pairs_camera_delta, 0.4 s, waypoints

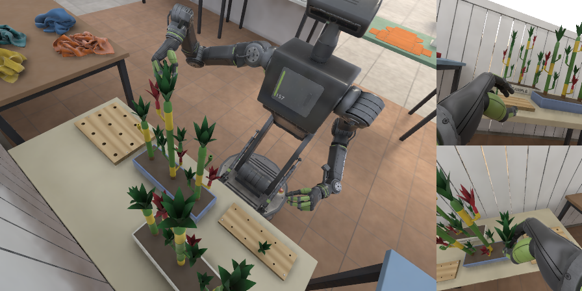R -171 -230 751, 22 93 30, -91 31 -28, 5, tips 15 36 124, 24 54 125, 6 57 125, -10 43 56, -22 42 51. L 300 218 894, -97 10 21, 17 -27 95, 28, tips 14 -25 125, 24 -68 125, 6 -69 125, -10 -41 66, -21 -40 59. Base. Camera 872, 13 -60 -79

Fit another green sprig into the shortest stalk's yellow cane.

R: position x=-88 y=+12 z=+57 rotation rx=-2.6 ry=+0.9 rz=+12.2 grip=-5 thumb thumb_x=+1 thumb_y=+12 thumb_z=-3 index index_x=-1 index_y=-4 index_z=-1 middle middle_x=+0 middle_y=-6 middle_z=-2 ring ring_x=+0 ring_y=+0 ring_z=+0 little little_x=+1 little_y=-1 little_z=+1 | L: position x=+0 y=+0 z=+0 rotation rx=+0.1 ry=+0.1 rz=+0.0 grip=+1 thumb thumb_x=+0 thumb_y=+0 thumb_z=+0 index index_x=+0 index_y=+0 index_z=+0 middle middle_x=+0 middle_y=-1 middle_z=+0 ring ring_x=+0 ring_y=+0 ring_z=+0 little little_x=+0 little_y=+0 little_z=+0 | base forward=+0 left=+1 turn_left=+0.0
